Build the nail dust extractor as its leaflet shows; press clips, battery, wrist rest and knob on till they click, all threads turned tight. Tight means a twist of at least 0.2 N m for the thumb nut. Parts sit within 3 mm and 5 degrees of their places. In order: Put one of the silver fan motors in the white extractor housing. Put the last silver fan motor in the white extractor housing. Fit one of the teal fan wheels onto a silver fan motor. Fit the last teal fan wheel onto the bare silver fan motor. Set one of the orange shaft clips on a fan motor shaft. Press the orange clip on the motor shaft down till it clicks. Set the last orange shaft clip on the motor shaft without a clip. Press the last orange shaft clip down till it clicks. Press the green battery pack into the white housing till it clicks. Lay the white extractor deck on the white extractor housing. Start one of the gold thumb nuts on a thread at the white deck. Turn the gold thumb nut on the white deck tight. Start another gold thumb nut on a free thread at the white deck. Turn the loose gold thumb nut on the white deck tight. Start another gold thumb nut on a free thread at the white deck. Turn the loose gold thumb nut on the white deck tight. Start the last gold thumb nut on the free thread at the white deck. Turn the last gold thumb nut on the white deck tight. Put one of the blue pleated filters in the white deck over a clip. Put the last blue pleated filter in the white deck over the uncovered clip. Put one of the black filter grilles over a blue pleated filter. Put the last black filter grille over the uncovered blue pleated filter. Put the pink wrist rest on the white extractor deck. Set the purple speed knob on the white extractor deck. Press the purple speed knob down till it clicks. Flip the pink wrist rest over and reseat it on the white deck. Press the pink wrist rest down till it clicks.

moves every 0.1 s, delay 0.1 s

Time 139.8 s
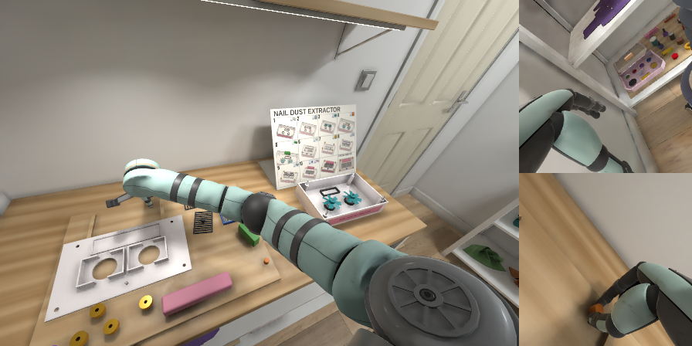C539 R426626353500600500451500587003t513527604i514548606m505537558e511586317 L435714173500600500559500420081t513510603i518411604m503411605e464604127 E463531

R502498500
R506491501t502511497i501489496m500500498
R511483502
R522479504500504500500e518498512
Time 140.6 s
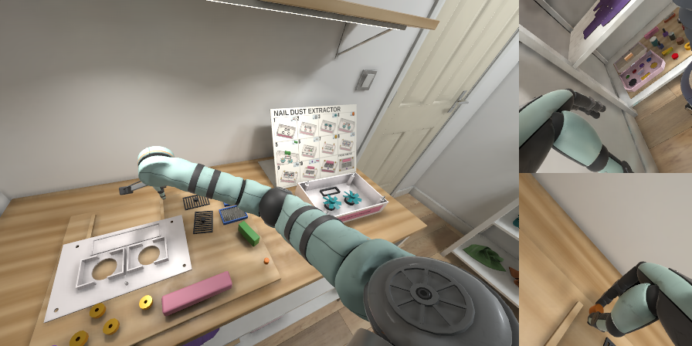C539 R439616356499600500460500592003t513527604i513548606m505537554e522586323 L435714173500600500559500420081t513510603i518411604m503411605e464604127 E463531

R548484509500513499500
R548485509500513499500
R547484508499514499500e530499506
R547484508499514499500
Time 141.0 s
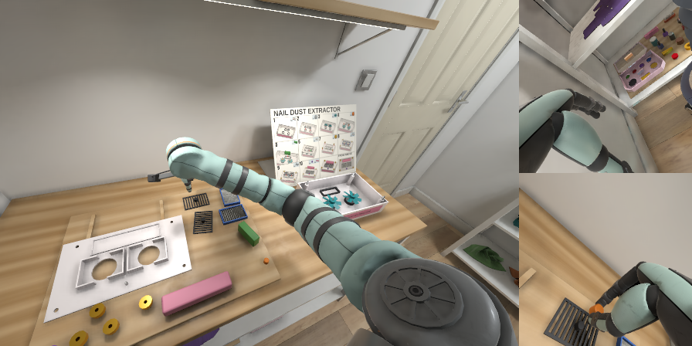C539 R460610360499600500478500598003t513527604i513548606m505537553e536589325 L435714173500600500559500420081t513510603i518411604m503411605e464604127 E463531

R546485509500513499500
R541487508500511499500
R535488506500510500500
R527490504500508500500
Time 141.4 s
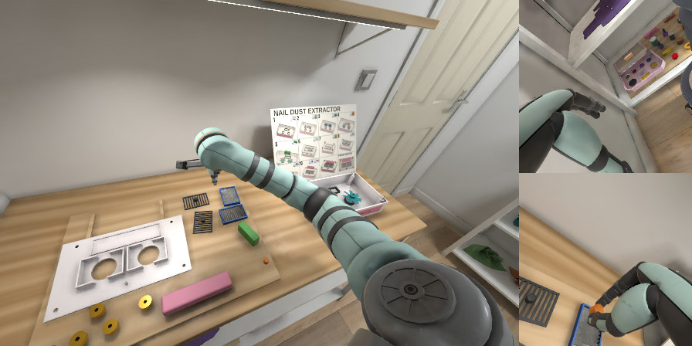C539 R479604363499600500496500600003t513527604i513548606m505537553e549587327 L435714173500600500559500420081t513510603i518411604m503411605e464604127 E463531

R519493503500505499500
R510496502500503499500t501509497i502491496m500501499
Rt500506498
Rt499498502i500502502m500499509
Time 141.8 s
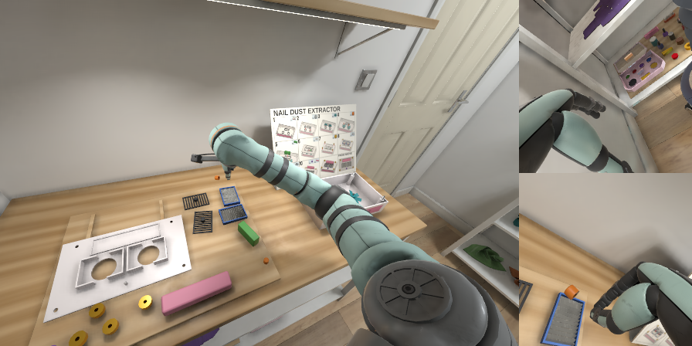C539 R487601365499600500505500600000t514533603i514542604m505537553e554586328 L435714173500600500559500420081t513510603i518411604m503411605e463604127 E463531

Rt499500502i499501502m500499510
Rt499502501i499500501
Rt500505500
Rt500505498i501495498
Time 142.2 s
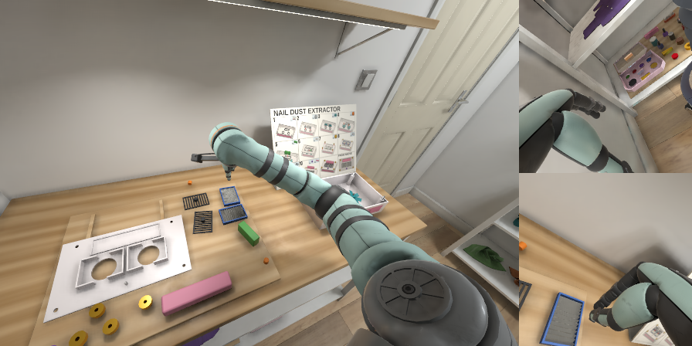C539 R487601365500600500505500600000t513532605i514544606m505536562e554585328 L435714173500600500559500420081t513510603i518411604m503411605e464604127 E463531

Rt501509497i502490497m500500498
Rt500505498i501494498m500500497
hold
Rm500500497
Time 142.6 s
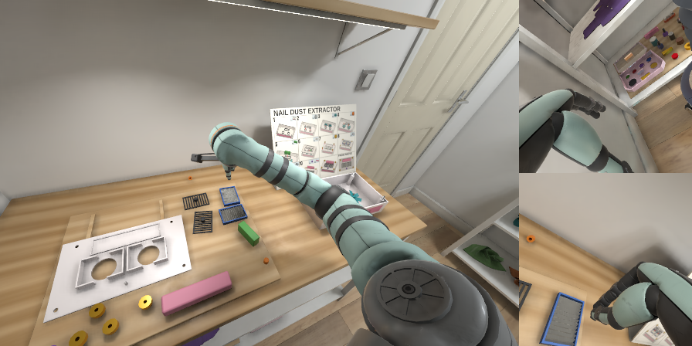C539 R487601365500600500505500600000t513534605i515542605m505537561e554585328 L435714173500600500559500420081t513510603i518411604m503411605e464604127 E463531

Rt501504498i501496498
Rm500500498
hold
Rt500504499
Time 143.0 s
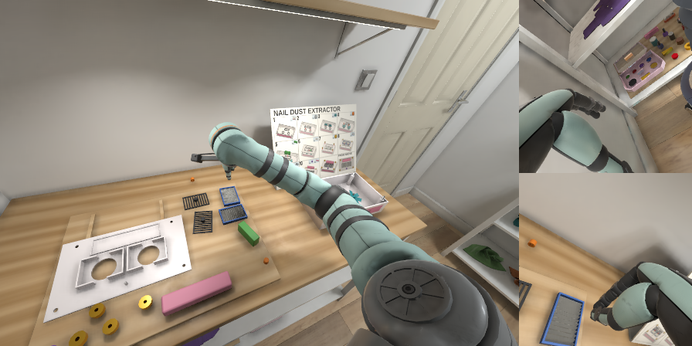C539 R487601365500600500505500600000t513534604i515543605m505537558e554585328 L435714173500600500559500420081t513510603i518411604m503411605e464604127 E463531

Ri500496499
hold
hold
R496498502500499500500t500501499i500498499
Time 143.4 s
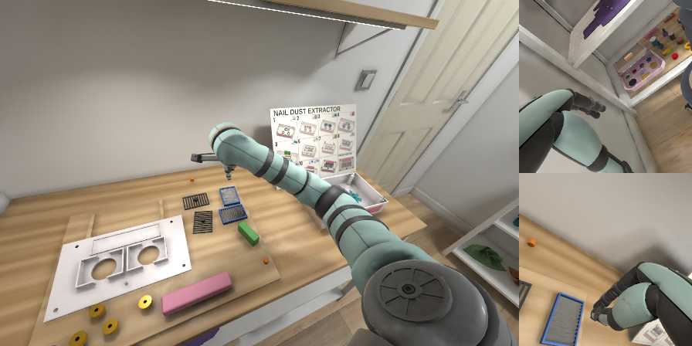C539 R487601365500600500505500600000t512534604i514543605m505537557e554585328 L435714173500600500559500420081t513510603i518411604m503411605e464604127 E463531

R488499507500498500500t500494500i499506501m500500502
R478503512500494500500t500487500i499515501m500500504
R470508516500490500500t500486500i499516500m500500505
R466512519501488501500t500490500m500500503
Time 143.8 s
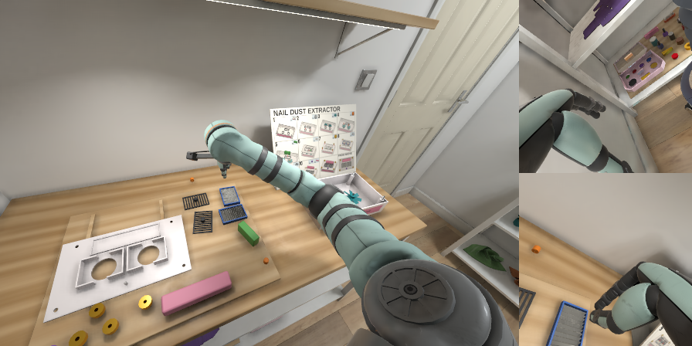C539 R482602368500600500501500600001t512529604i513548606m505537559e549585328 L435714173500600500559500420081t513510603i518411604m503411605e463604127 E463531

R464514521501486501500
R463515522501485501500
R463516522501486501500
R466515520501487501500t501500500
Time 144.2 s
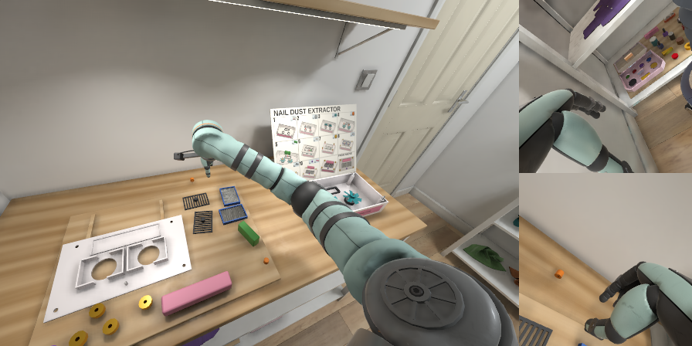C539 R466609377500600499481501598016t512519604i513559605m505537562e538584328 L435714173500600500559500420081t513510603i518411604m503411605e464604127 E463531

R470512517501488501500i500499500
R476509513501491501500t500501500
R482507510501493501500
R489503506
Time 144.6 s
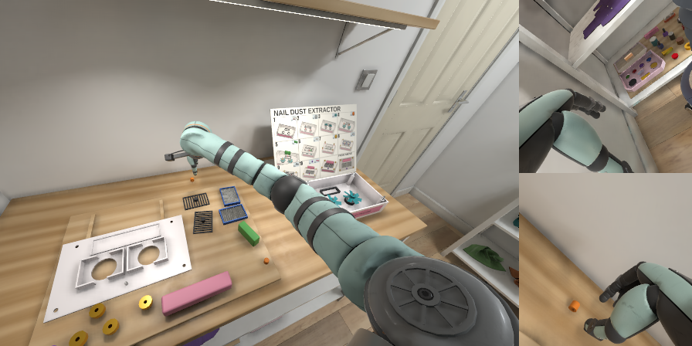C539 R453615385500600499465501594016t513519604i513559605m505537562e526580327 L435714173500600500559500420081t513510603i518411604m503411605e464604127 E463531

R497500502501498501500
hold
hold
hold
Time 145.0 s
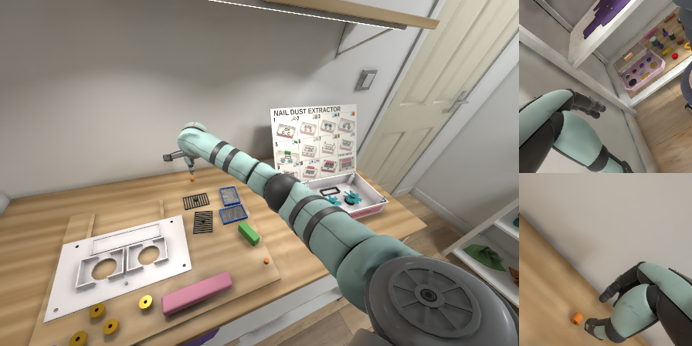C539 R450616387500600500461500592015t513520604i513559605m505537562e523579327 L435714173500600500559500420081t513510603i518411604m503411605e464604127 E463531

hold
hold
R502499499
hold
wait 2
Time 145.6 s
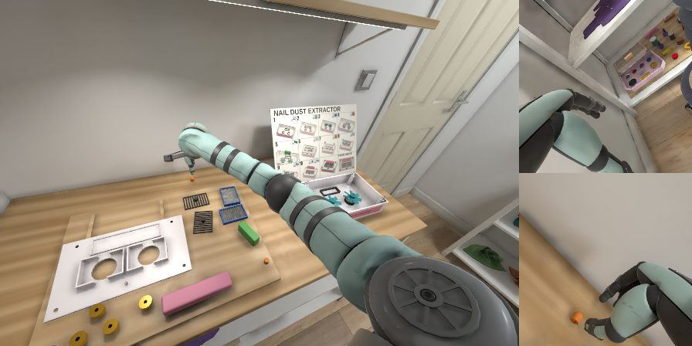C539 R450616387499600500461500592015t513520604i513559605m505537562e523579327 L435714173500600500559500420081t513510603i518411604m503411605e464604127 E463531

R500503499
R500507499500501500500
R501509499
R501509499
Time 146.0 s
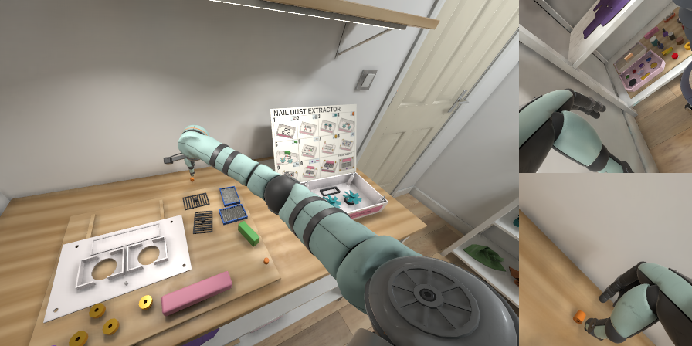C539 R450619387500600500462500592015t513520604i513559605m505537562e523580326 L435714173500600500559500420081t513510603i518411604m503411605e464604127 E463531

R501509499500501500500
R501509499
R501509499
R501509499
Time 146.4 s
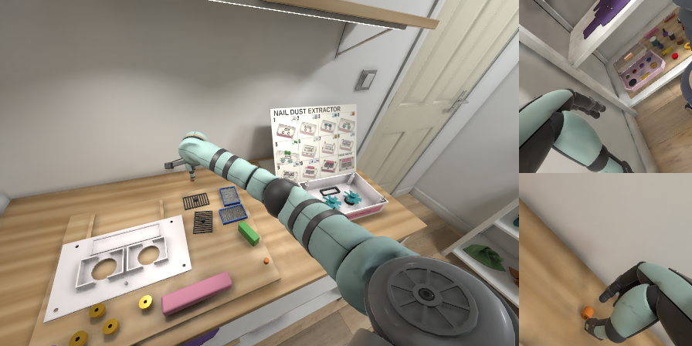C539 R450624387500600500463500593015t513520604i513559605m505537562e522581325 L435714173500600500559500420081t513510603i518411604m503411605e464604127 E463531

R500509499500501499500
R500508499
R501504499
hold
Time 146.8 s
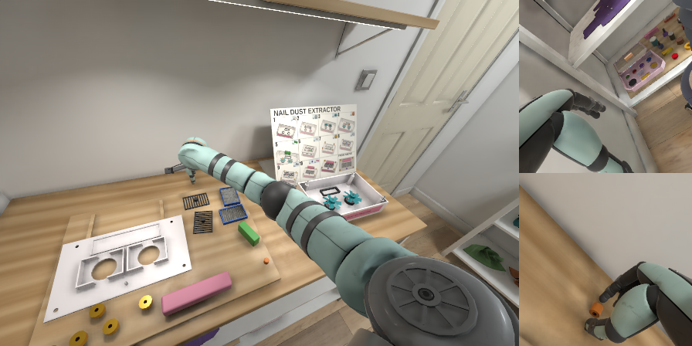C539 R450628387501600500463500593015t513520604i513559605m505537562e521582324 L435714173500600500559500420081t513510603i518411604m503411605e464604127 E463531

hold
R501498499500500501500t500502500i500497500
Rt500504500i500495500
R501499500
Rt500504500i500495500
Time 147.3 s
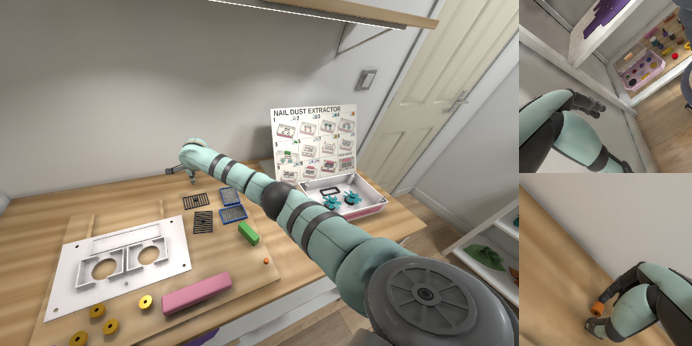C539 R450628387500600500463500593012t513522604i513557605m505537562e522583324 L435714173500600500559500420081t513510603i518411604m503411605e464604127 E463531

Rt500503500i500495500
Rt500503500i500495500
Rt500503500i501494500
Rt500504500i501494500
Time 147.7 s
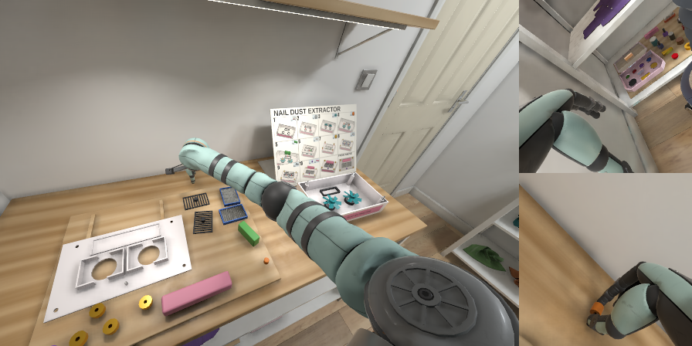C539 R450628387500600500463500593006t513526604i513551606m505537562e522583324 L435714173500600500559500420081t513510603i518411604m503411605e464604127 E463531

Ri501494500
Rt500501500i500496499
Rt500505498i501493497m500500499
Rt501509497i502490495m500500497
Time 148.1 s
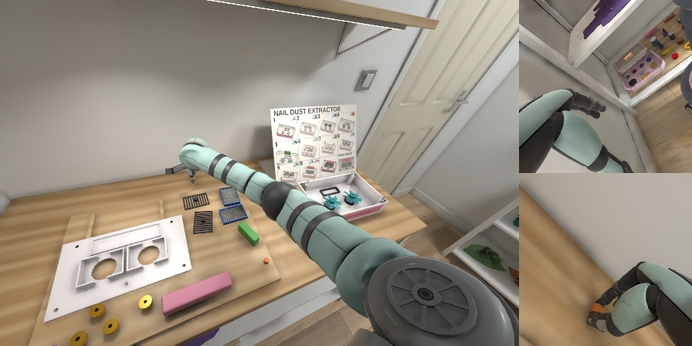C539 R450628387500600500463500593003t513527605i513548607m505537562e521583324 L435714173500600500559500420081t513510603i518411604m503411605e464604127 E463531

Rt501511496i502490495
Rt501511496i501490496m500500497
Rt501511497i501490497m500500497
Rt501510497
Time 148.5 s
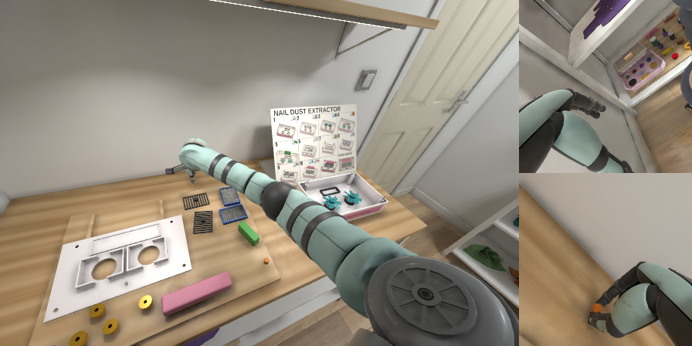C539 R450628387500600500463500593001t513528604i514547605m505537559e522583324 L435714173500600500559500420081t513510603i518411604m503411605e464604127 E463531

Rm500500497
hold
hold
R500493499m500500498
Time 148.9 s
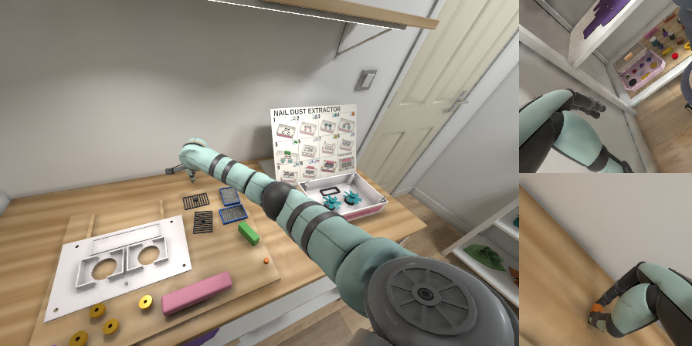C539 R450628387500600500463500593001t513528604i513547606m506537556e522583324 L435714173500600500559500420081t513510603i518411604m503411605e464604127 E463531

R501487499
R501484500
R501484499m500501498
R501484499
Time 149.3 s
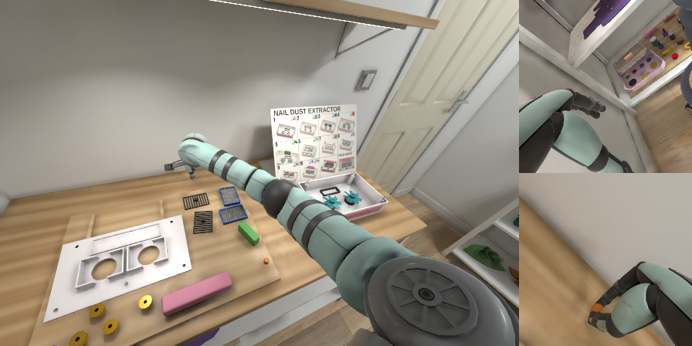C539 R450623387500600500463500593001t513528604i513547606m506537554e522582325 L435714173500600500559500420081t513510603i518411604m503411605e464604127 E463531

R501485499
R500485499
R501486498500499500500
R505488492500496500500e512498505
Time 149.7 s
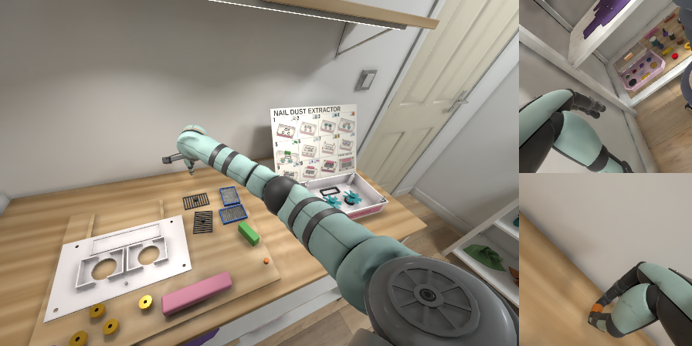C539 R450617387500600500463500593002t513528604i513547606m506538553e522580326 L435714173500600500559500420081t513510603i518411604m503411605e464604127 E463531

R509490485500492500500
R512493480500487500500
R512495478500483500500
R512497478500481500500
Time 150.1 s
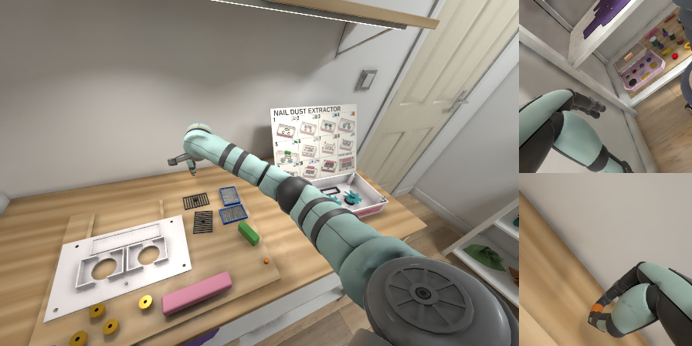C539 R454614380500600501450499586002t513528604i513547606m506538553e531581328 L435714173500600500559500419081t513510603i518411604m503411605e464604127 E463531

R512498478499480500500
R511498478499480500500
R511498478499480500500
R512499478499481500500
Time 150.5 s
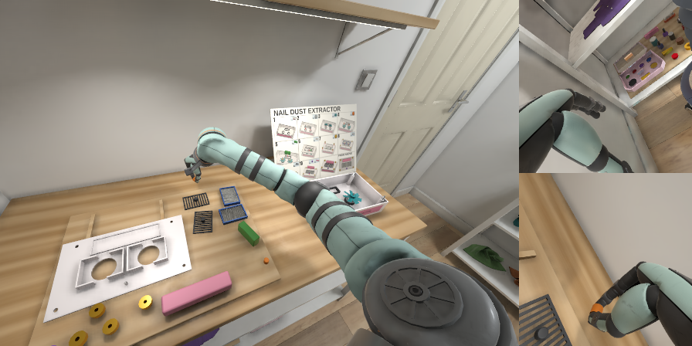C539 R458614371500600501427500568002t513528604i513547606m506538553e542584328 L435714173500600500559500419081t513510603i518411604m503411605e464604127 E463531

R512499478499481500500
R512499478500481500500
R512498478500480500500
R512499478499480500500
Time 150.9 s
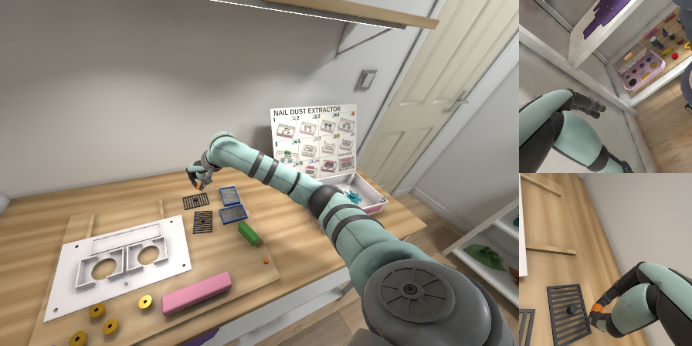C539 R463614361500600501410500544002t513528604i513547606m506538553e551586328 L435714173500600500559500419081t513510603i518411604m503411605e464604127 E463531

R511499478499481500500
R511498478499481500500
R512499478499480500500
R512499479499480500500
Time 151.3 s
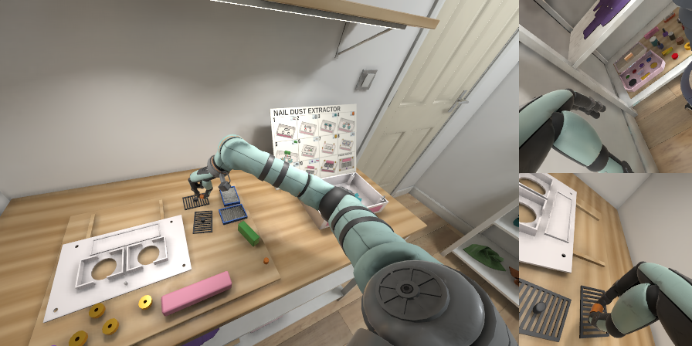C539 R468614352500600500401500517002t513528604i513547606m506538553e558586327 L435714173500600500559500420081t513510603i518411604m503411605e464604127 E463531

R511499478499481500500
R511499478500481500500
R512499478500481500500
R511499478499481500500
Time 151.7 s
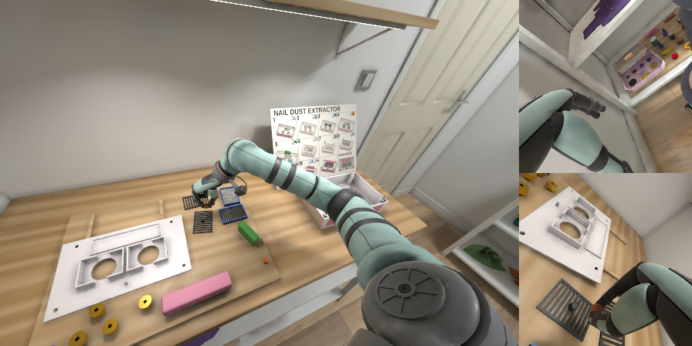C539 R473614343500600500401500487002t513528604i513547606m506538553e562586326 L435714173500600500559500420081t513510603i518411604m503411605e464604127 E463531

R511499478499480500500
R512499478500480500500
R512498478500481500500
R511498479499481500500e502502498
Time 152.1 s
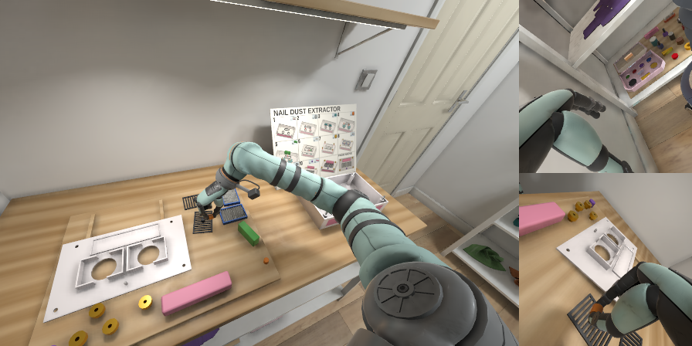C539 R478614333500600501409500459002t513528604i513547606m506538553e566586325 L435714173500600500559500419081t513510603i518411604m503411605e464604127 E463531

R511499479499481500500e500503498
R511499478500481499500
R511499478500481499500
R511499480499482500500
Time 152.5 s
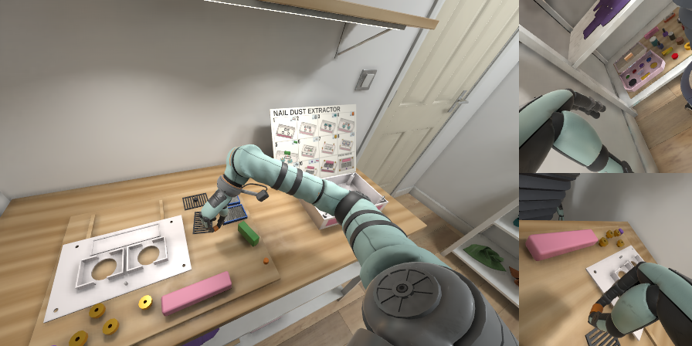C539 R482614324500600500424500434002t513528604i513547606m506538553e567586325 L435714173500600500559500420081t513510603i518411604m503411605e463604127 E463531

R509500482499485500500
R506503489500491500500
R502506496
R500507499
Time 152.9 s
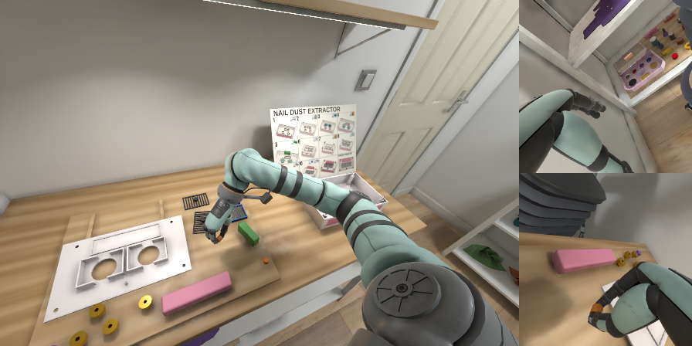C539 R486615318500600500438500422002t513528604i513547606m506538553e567586325 L435714173500600500559500420081t513510603i518411604m503411605e463604127 E463531

R500507499t502510497
R501508499
R501508499
R500507499
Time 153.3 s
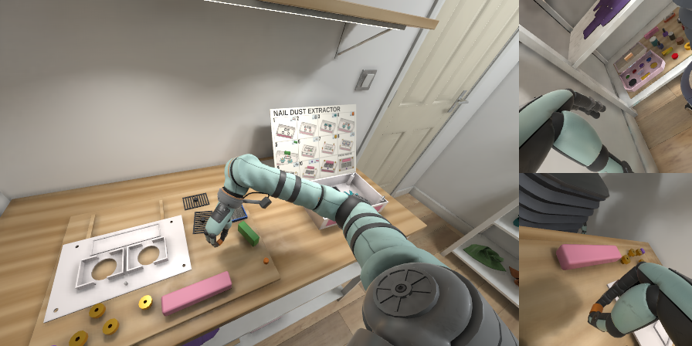C539 R486619318500600500438500422002t513528604i513547606m506538553e567589324 L435714173500600500559500420081t513510603i518411604m503411605e463604127 E463531

R500507500
R500507500
R500508499
R501508499
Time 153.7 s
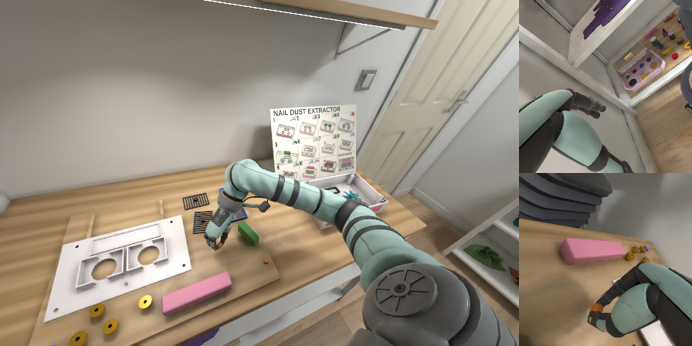C539 R485623318500600500438500422002t513528604i513547606m506538553e567591323 L435714173500600500559500420081t513510603i518411604m503411605e463604127 E463531

R501507499
hold
R500500500
hold
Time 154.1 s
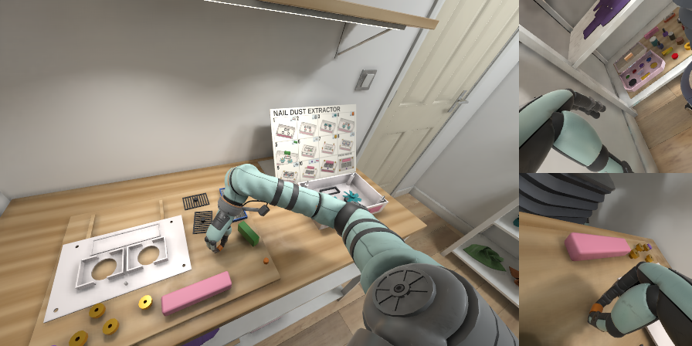C539 R486626318500600500438500422002t513528604i513547606m506538553e567593321 L435714173500600500559500420081t513510603i518411604m503411605e463604127 E463531

hold
Rt501508498i501492497
Rt500503499i500497499
Rt500499500i500501500
Rt500499500i500501500
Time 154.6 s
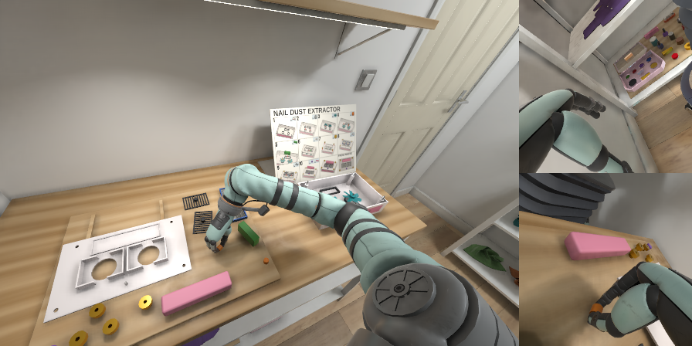C539 R485626318500600500438500422002t513528604i513547606m506538553e567593321 L435714173500600500559500420081t513510603i518411604m503411605e463604127 E463531

Rt500498500i500502500
Rt500498500i499502500
Rt500494500i499507500m500500501
Rt500493500i499509499m500501503
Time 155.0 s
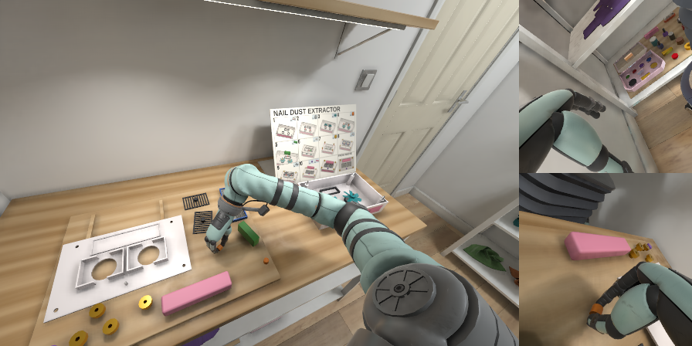C539 R485626318500600500438500422006t513525604i513549606m506538553e567593321 L435714173500600500559500420081t513510603i518411604m503411605e463604127 E463531

Rt500496500m500500504
Rm500499507
R500498499i500502500
Rm500500503
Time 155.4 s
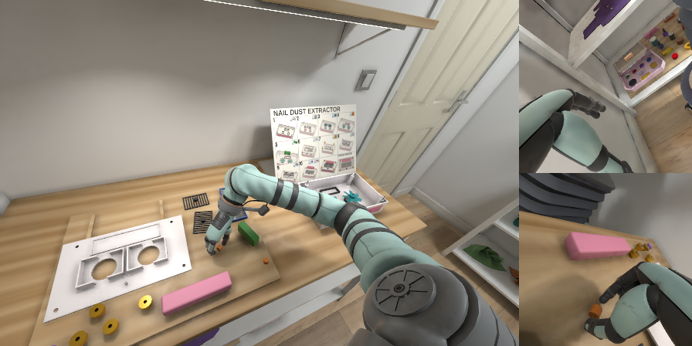C539 R485626318500600500438500422015t513520604i512558605m506538557e567593321 L435714173500600500559500420081t513510603i518411604m503411605e463604127 E463531

R501497499m500500502
R501495499
R501492500
R501489502501502499500m499500501
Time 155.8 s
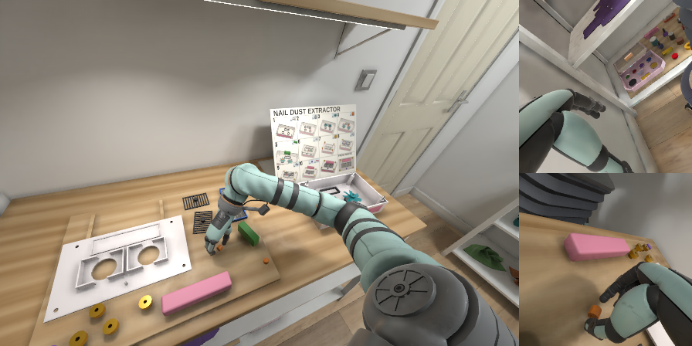C539 R486625318500600500438500422015t513520604i512559605m506537561e567592322 L435714173500600500559500420081t513510603i518411604m503411605e463604127 E463531

R502487504502505498500
R502490505504509497500m500500501e504495502
R502493506505512497500
R502495505505512497500
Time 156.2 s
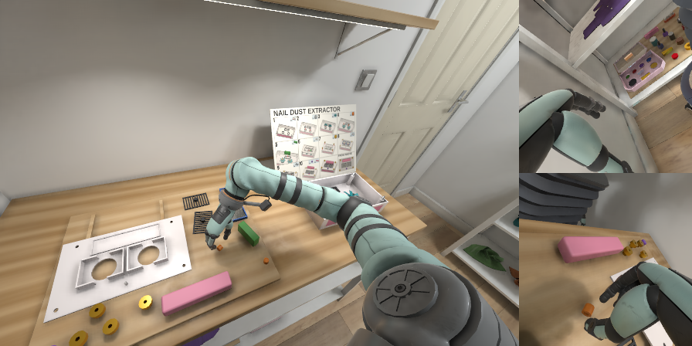C539 R486621320503600503432504427015t513520604i513559605m505537562e568589323 L435714173500600500559500420081t513510603i518411604m503411605e463604127 E463531

R503496506505512497500
R503496506506512498500
R502496506506512498500
R502497506506512498500
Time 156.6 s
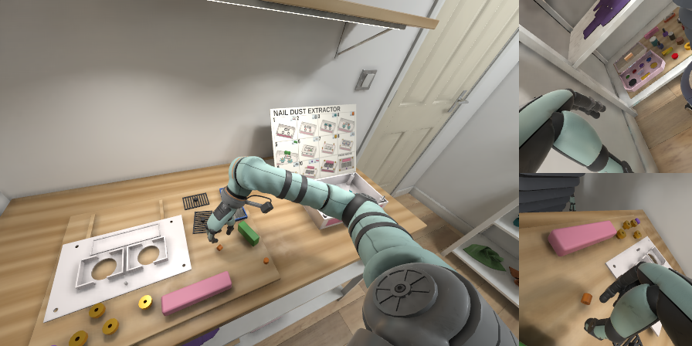C539 R487620323508599510420512442015t513520604i513559605m506537562e571587323 L435714173500600500559500420081t513510603i518411604m503411605e464604127 E463531

R502498506507512498500
R503498507507512498500
R503497507507512498500
R503497506507512499500
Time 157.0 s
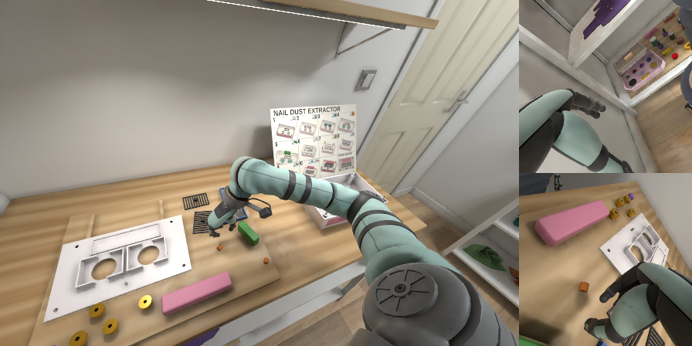C539 R488619327514597518411520459015t513520604i513559605m506537562e573584324 L435714173500600500559500420081t513510603i518411604m503411605e463604127 E463531

R502498505507512499500
R500497503507512499500e498501500
R499496500507512499500
R497496495508511500500
